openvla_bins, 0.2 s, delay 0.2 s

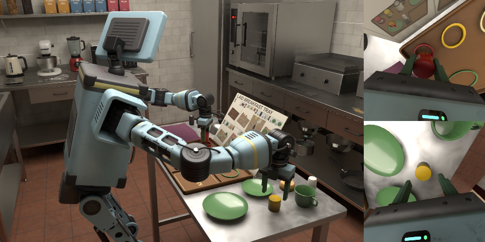R 338 262 1139, 2 93 36, 77 22 -60, 68. L 126 90 1680, 2 94 35, -42 33 -85, 44. Base. Camera 742, -3 -93 -36

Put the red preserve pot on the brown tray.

128 128 128 128 128 128 159 132 130 128 128 128 128 88 128 128 128
